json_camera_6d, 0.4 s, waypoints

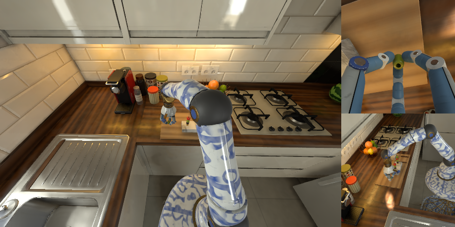R -11 54 746, 0 69 72, -70 -52 50, 15, tips 0 -15 146, 14 8 146, -13 7 146. Base. Camera 1547, 0 -69 -72
{"arm": {"position": [-0.011, 0.054, 0.746], "rotation": [-0.718, 0.503, -0.481, -0.696, -0.518, 0.498], "gripper": 0.015, "thumb": [0.000, -0.015, 0.146], "index": [0.014, 0.008, 0.146], "middle": [-0.013, 0.007, 0.146]}, "base": [0.000, 0.000, 0.000]}

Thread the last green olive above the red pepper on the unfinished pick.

{"arm": {"position": [0.039, 0.001, 0.681], "rotation": [-0.718, 0.503, -0.481, -0.696, -0.517, 0.499], "gripper": 0.000, "thumb": [0.000, -0.012, 0.145], "index": [0.010, 0.005, 0.145], "middle": [-0.008, 0.005, 0.144]}, "base": [0.000, 0.000, 0.000]}
